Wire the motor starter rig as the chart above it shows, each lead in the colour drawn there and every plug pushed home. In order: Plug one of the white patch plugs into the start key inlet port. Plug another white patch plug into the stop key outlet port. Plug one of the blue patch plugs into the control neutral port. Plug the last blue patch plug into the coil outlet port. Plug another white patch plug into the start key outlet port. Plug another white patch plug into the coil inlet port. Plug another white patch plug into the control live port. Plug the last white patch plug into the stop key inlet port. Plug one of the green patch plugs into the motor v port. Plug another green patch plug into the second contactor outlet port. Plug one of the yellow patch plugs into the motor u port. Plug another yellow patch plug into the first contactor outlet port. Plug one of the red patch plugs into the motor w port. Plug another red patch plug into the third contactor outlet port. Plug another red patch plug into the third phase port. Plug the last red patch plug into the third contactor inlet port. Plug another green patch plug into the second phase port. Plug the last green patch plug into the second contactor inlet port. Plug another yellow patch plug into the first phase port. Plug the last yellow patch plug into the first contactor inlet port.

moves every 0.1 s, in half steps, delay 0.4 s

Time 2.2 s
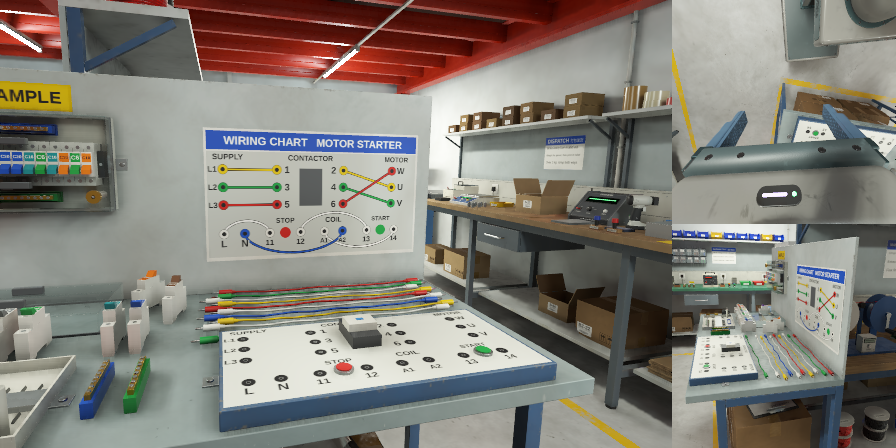C508 R604514355500600501414500449110e585432273

hold
B500500504
B500500515
B500500531
R498500500 B500500546
B500500558
B500500566
B500500572
B500500575
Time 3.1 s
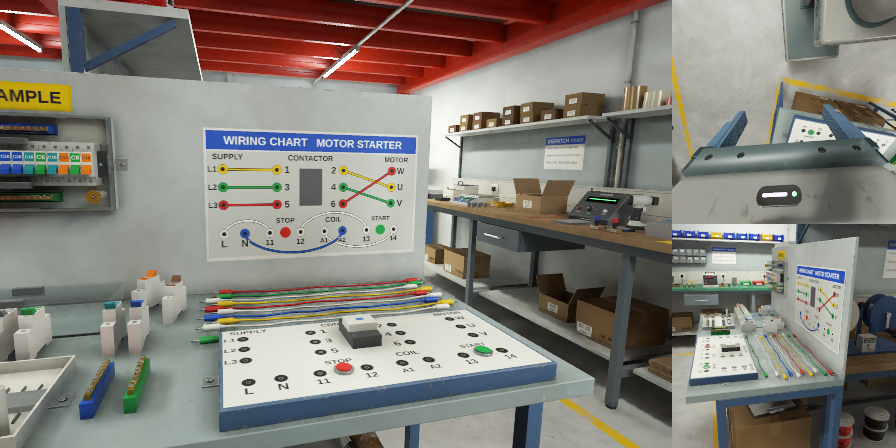C508 R599514356500600501417500444110e585432273

B500500575
B500500571
B500500564
B500500554
B500500541
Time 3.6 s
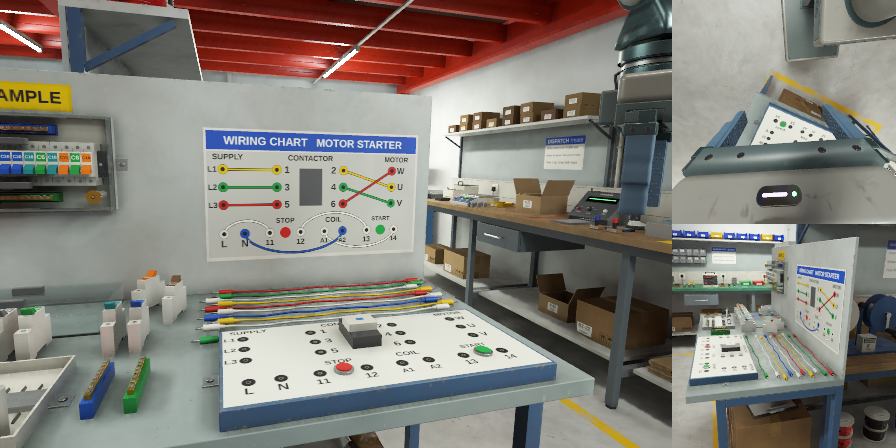C508 R577514357500600501433500425110e584432273

B500500526
B500500511
R502500500 B504500496
B511500481
B520499466
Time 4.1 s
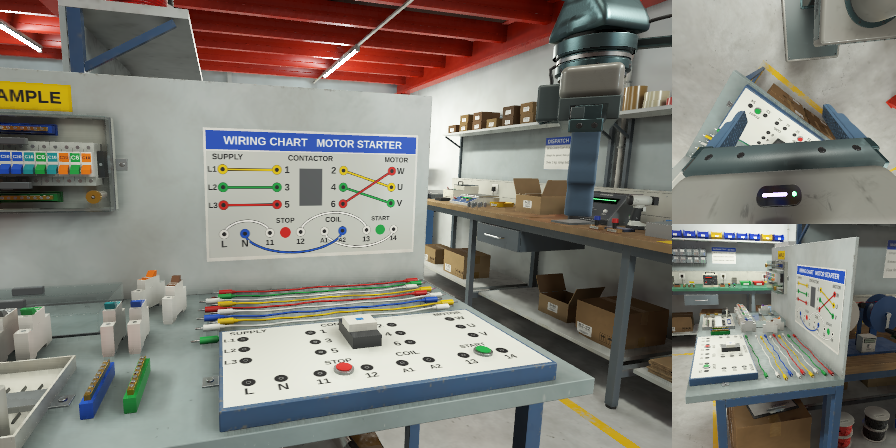C508 R559514353499600501450500413110e584432272

B529499452
R500500502 B536498443
B541498435
B545497428
B547497424
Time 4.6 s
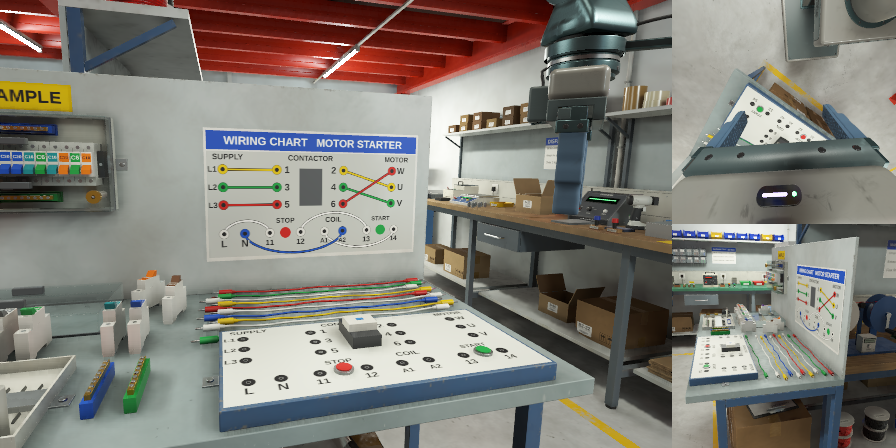C508 R559514357499600501445500416110e580432274

B548496423
B547496426
R502500502 B545497430
B540497439
B534498447
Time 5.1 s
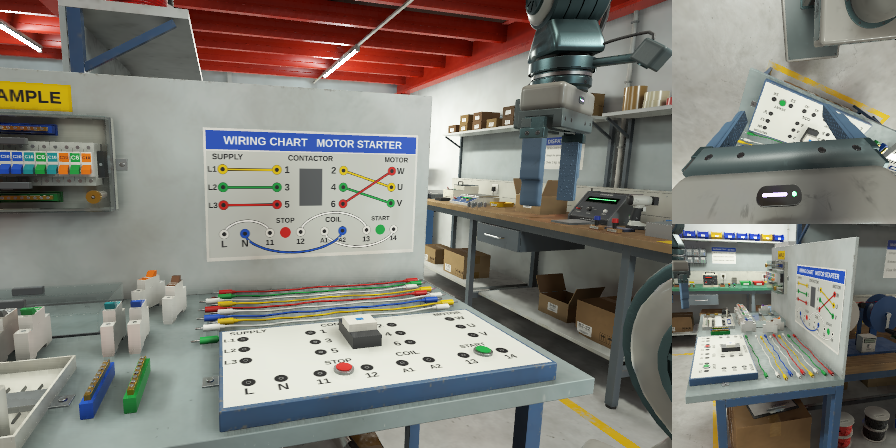C508 R564514375500600501426500433110e564432288

R500500498 B527498458
B519499472
B510499485
hold
hold
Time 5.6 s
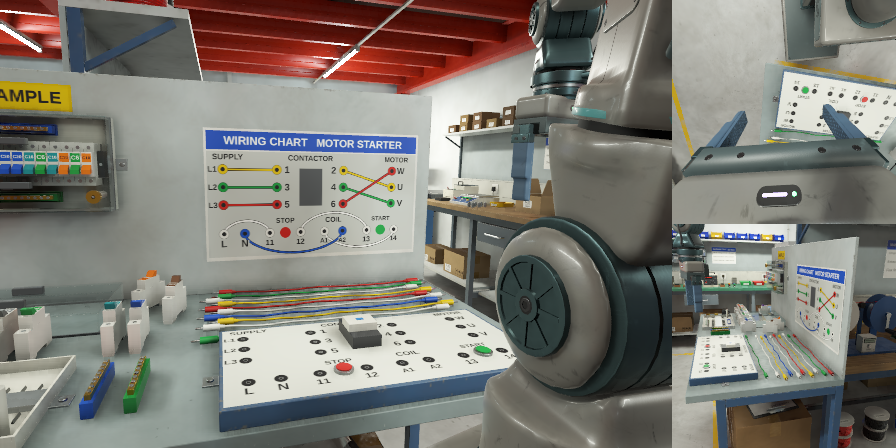C508 R572514390500600501412500452110e551432307

hold
hold
hold
hold
R500504500 B500500500
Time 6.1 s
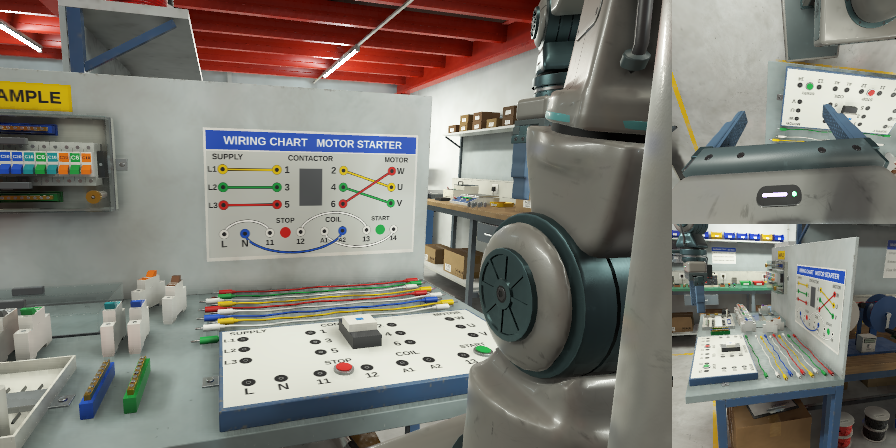C508 R573514392500600501410500456110e548432311

R500518500e500518500
R500534500e500536500
R500546500e500546500
R500550500e500544502
R500550500e500542502
R500540500e500542500
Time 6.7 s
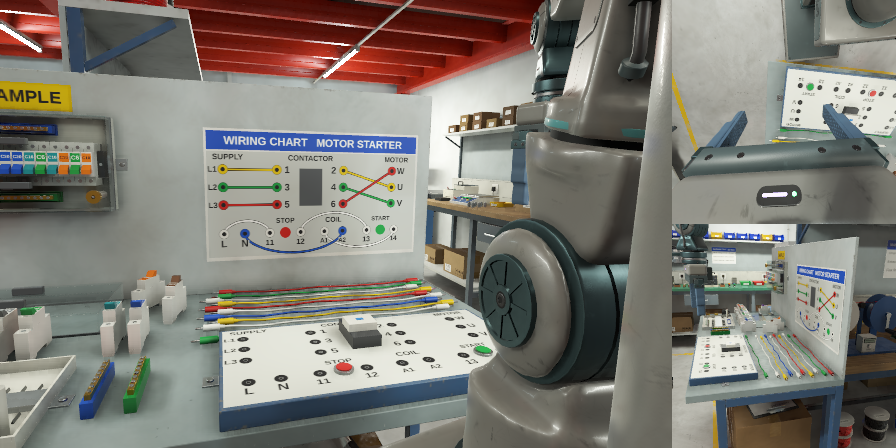C508 R573517392500600501410500456110e548433311

R500524500e499538496
hold
hold
hold
hold
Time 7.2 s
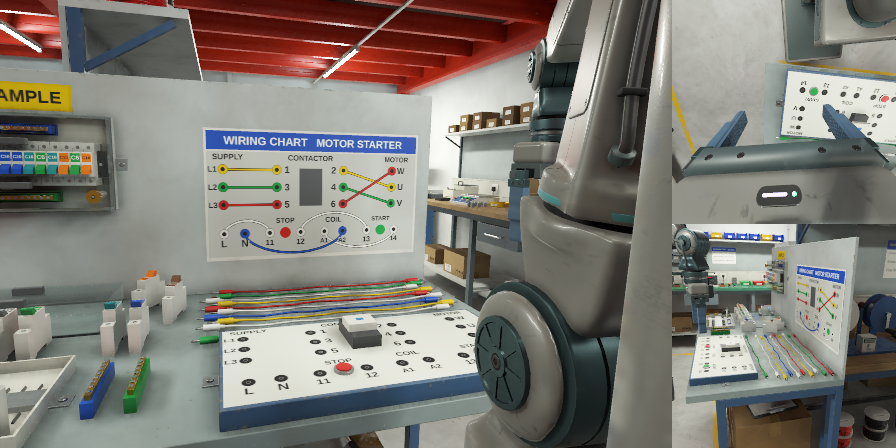C508 R573529392500600501410500456110e548445312

hold
R490508516493488497460
R481516531485476492460
R471524549478466487460
R466528558475458484460
R462532567474450478460
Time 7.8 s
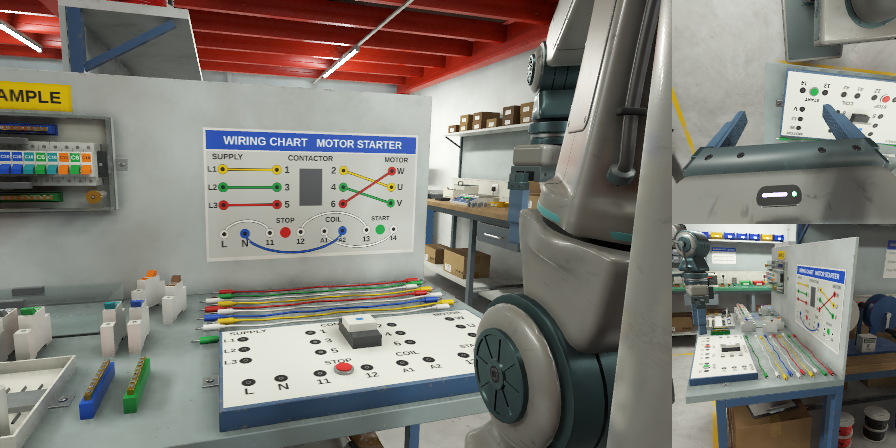C508 R573529392500600501410500456110e548447311

R458536571476446473483
R455538576477444469500
R453538578481442467500
R452540582484440464500
R452542582488440461500
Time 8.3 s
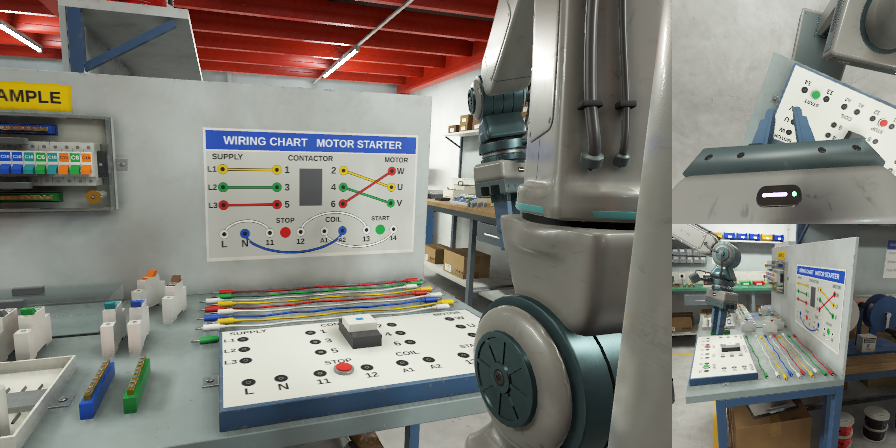C508 R566535405516597484430500429026e543447334

R451542578492442461500
R453542576496444462500
R458540571499448466500
R465538564503454467500
R474534553504462473500
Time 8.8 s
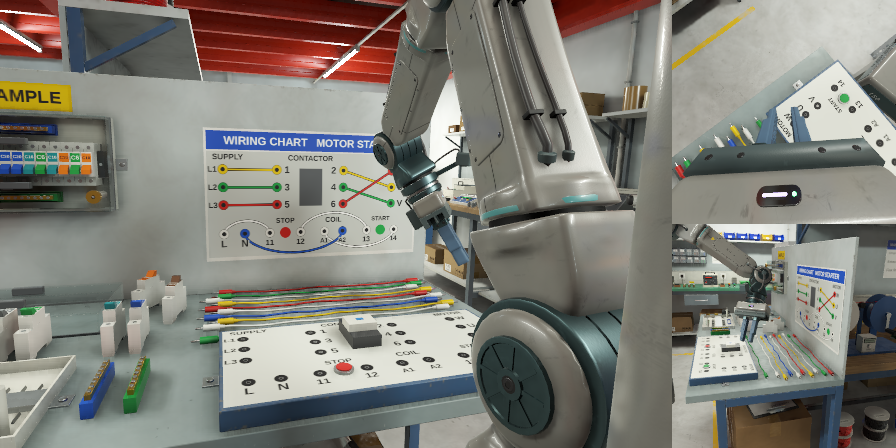C508 R553546426554583486476500403019e529455358

R484530539505470481500
R500526524504482489500
R510520511
R509510503
hold
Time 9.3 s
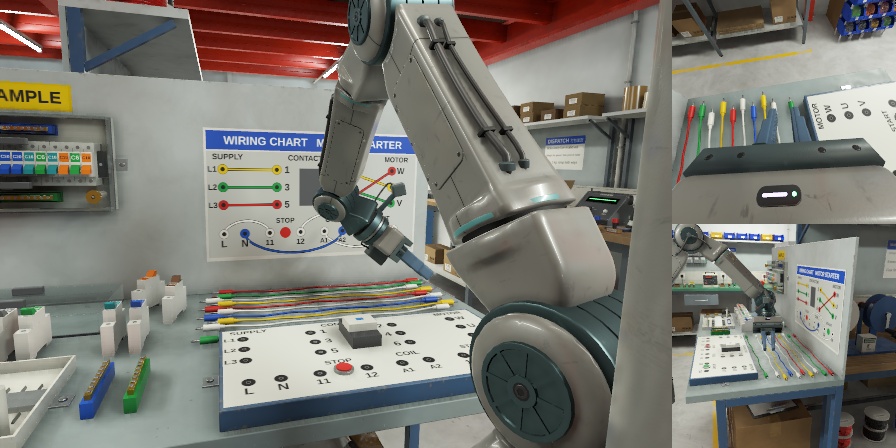C508 R543556444577562515520499402019e513465369

hold
hold
R512512502
R523522507
R532532509
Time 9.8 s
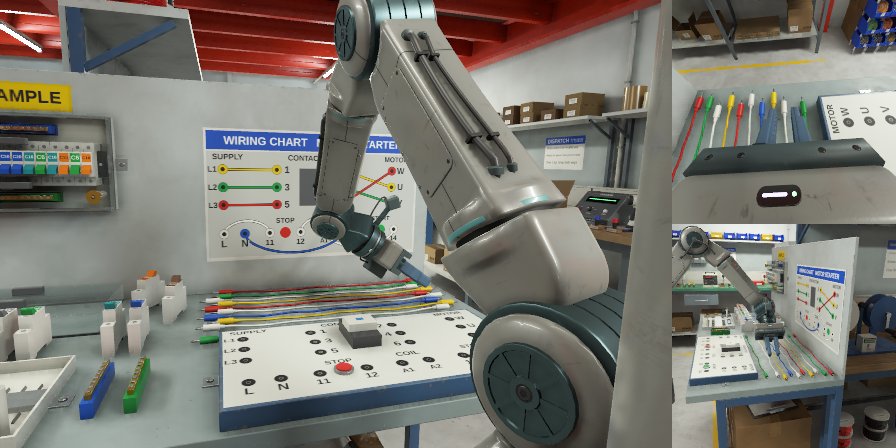C508 R543560447579557522527500404019e511467372

R534536509500502500500
R534538509
R530536510
R519532505
R508524501
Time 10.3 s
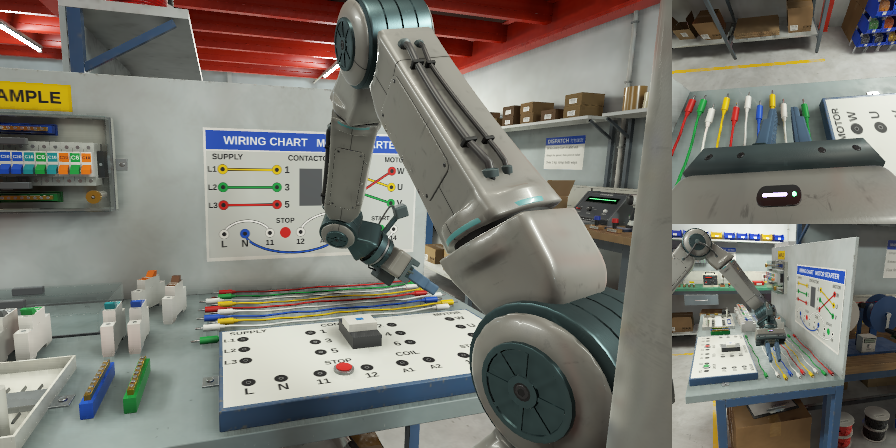C508 R548565449579557522527500404019e511469374

R502516500
R500510500
hold
hold
R500504500498500502481
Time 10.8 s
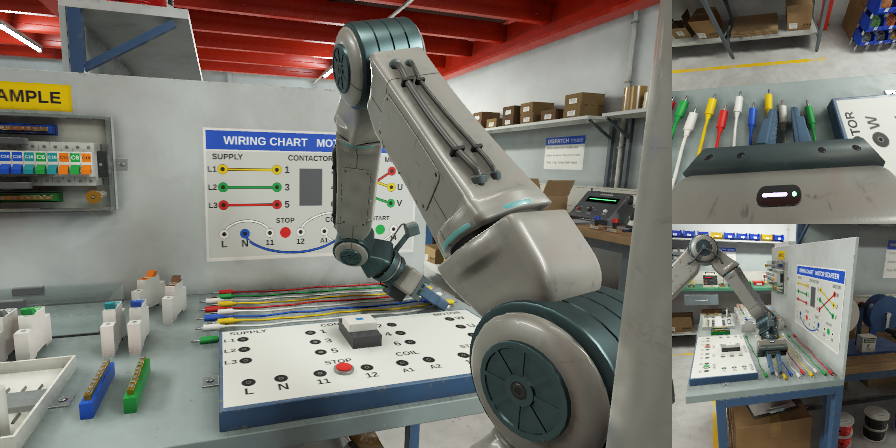C508 R553573450579557522526500404019e510474380

hold
hold
hold
R502498500
R502488498500500500500
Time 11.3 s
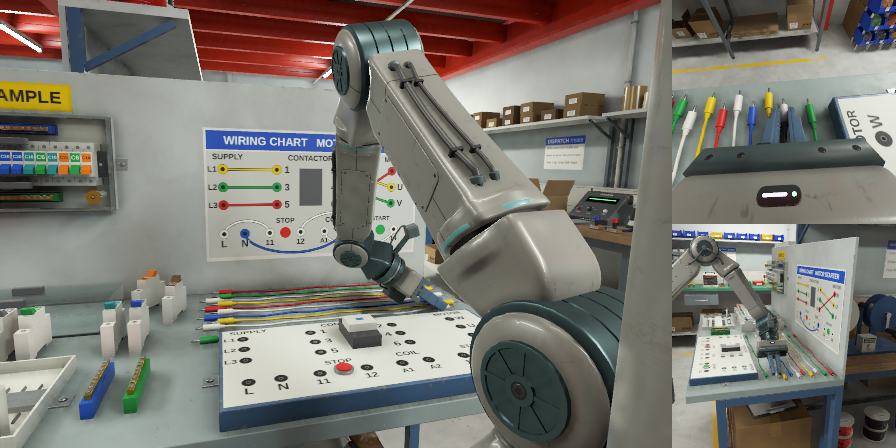C508 R553574451579557522526500404011e510474381

R500476490499500506500
R497466478495498519500
R494464462491498534500
R492462449487498545500
R490462437484498553500
R489464427481496560500
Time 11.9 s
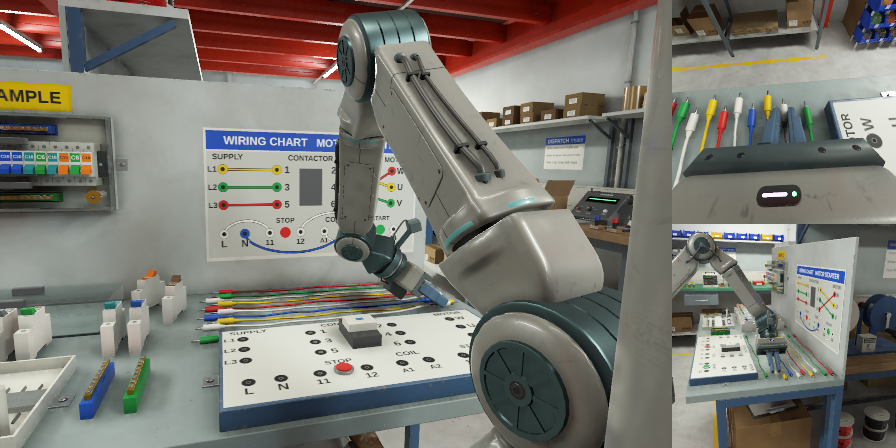C508 R553571449577560521527500404011e511472379

R487470419479496562500
R487476415480496564500
R486482411478498564500
R485486405478498566500
R483490403476496566500
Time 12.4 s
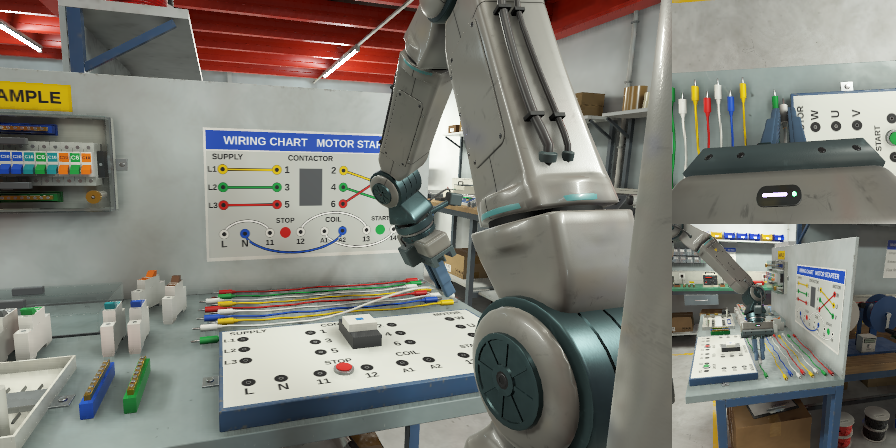C508 R551561433542590513530500405011e531455360

R485494403478496564500
R486496407479498560500
R486496411480498554500
R488498421483498545500
R490502433485500535500
